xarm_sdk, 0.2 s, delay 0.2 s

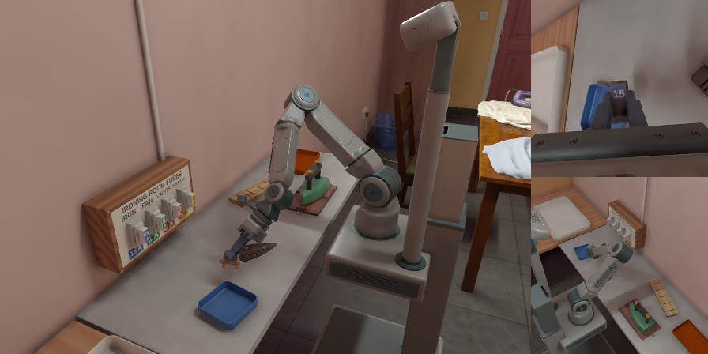R 406 391 100, 43 59 -68, 18 -80 -57, 19. Base. Camera -116 1206 816, 40 -81 -43, -90 -43 -2
arm.set_servo_cartesian([405.6, 391.0, 100.4, -139.9, -26.9, -8.1])
arm.set_gripper_position(146)
base.move(0.0, 0.0, 0.0)

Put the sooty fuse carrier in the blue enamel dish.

arm.set_servo_cartesian([365.7, 488.0, 83.3, -129.8, -24.0, -12.0])
arm.set_gripper_position(0)
